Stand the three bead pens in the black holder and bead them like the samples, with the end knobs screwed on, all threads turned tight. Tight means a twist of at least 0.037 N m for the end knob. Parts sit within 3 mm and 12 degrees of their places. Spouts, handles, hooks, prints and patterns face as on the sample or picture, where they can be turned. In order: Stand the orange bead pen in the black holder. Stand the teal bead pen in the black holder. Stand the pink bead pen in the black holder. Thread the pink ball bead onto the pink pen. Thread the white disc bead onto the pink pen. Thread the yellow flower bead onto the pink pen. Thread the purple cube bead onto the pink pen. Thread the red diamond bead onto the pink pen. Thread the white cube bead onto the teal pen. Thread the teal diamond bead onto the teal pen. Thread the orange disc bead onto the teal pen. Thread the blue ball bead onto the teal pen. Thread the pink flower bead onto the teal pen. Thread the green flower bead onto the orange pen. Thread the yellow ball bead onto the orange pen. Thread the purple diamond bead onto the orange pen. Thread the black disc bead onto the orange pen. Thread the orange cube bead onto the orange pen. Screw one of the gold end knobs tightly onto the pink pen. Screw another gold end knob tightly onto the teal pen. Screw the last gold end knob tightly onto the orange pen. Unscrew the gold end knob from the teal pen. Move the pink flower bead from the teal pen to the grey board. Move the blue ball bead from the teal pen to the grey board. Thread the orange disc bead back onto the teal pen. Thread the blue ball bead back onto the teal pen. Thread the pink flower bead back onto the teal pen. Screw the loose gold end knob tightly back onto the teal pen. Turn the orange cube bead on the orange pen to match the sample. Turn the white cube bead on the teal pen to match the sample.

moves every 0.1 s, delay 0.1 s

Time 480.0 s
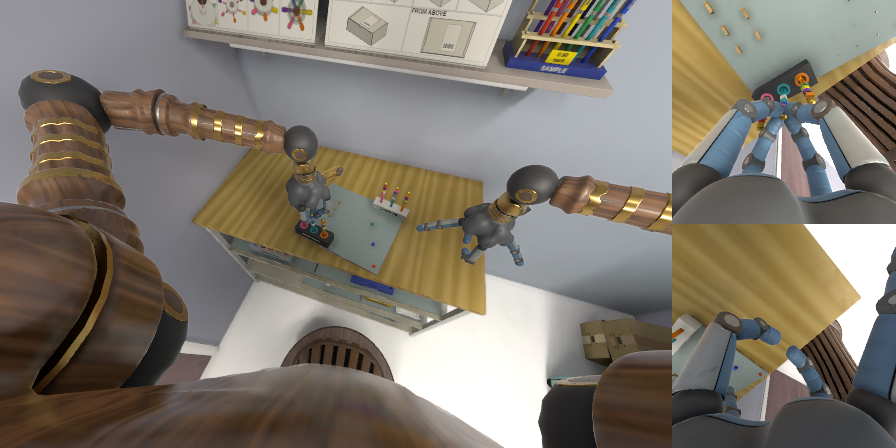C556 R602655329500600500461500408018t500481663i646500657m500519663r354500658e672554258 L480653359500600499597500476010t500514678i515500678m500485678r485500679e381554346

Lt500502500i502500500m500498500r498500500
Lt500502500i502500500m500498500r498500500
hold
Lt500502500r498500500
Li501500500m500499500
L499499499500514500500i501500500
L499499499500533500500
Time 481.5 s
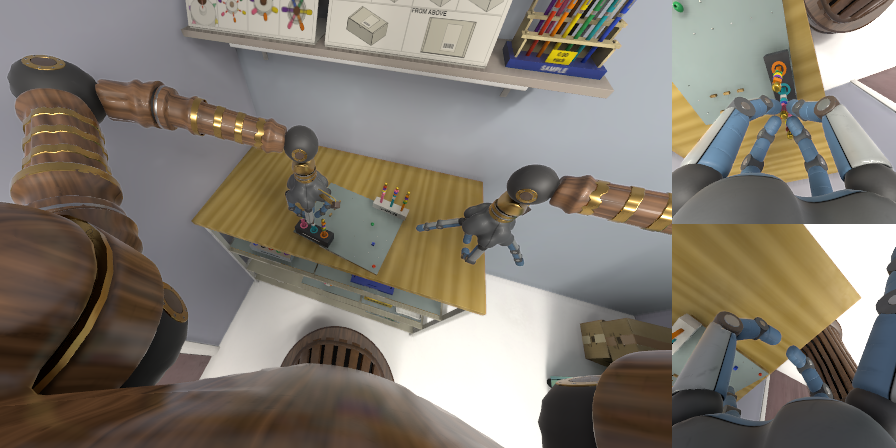C556 R602655329500600500461500408018t500481663i646500657m500519663r354500658e672554258 L480653359499600500489500401017t500519679i518500679m500481679r481500678e383548347

L499499499500546501500e504495502
L499500499500545501500
L500499499500545500500e503495501
L500499499500546500500
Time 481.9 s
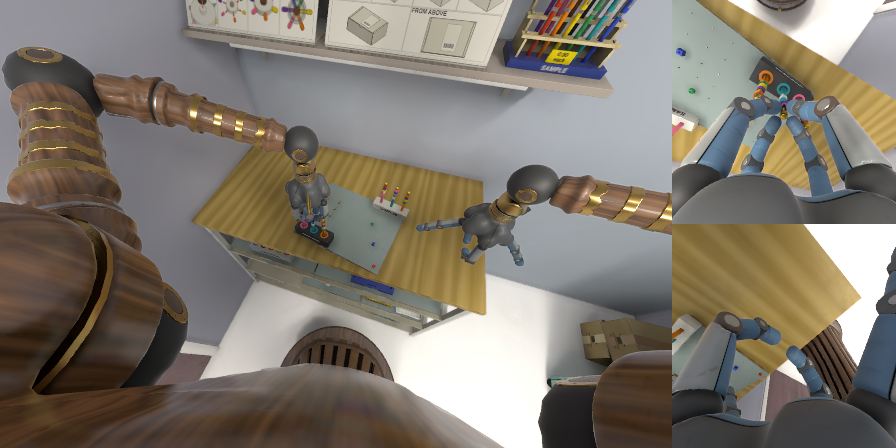C556 R602655329500600500460500408018t500481663i646500657m500519663r354500658e671554258 L480653359499600501427500432017t500519679i518500679m500481679r481500678e383545347

L499499499500546500500e503495501
L499500499500545500500
L499499499500545500500e504496501
L499499499500545500500
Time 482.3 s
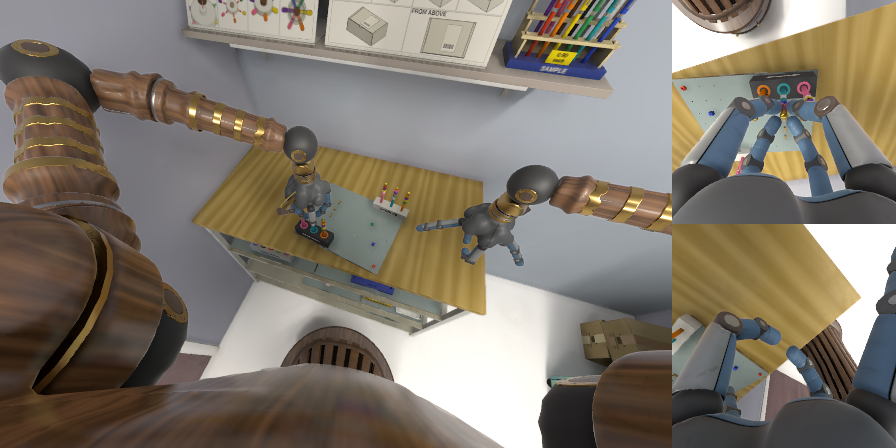C556 R602655329500600500460500408018t500481663i646500657m500519663r354500658e672554258 L480653359500600501400500496017t500519679i518500679m500481679r481500678e384543347

L499499499500546500500e504496501
L499500499500546500500
L499499499500545500500
L499499499500545500500e504497501
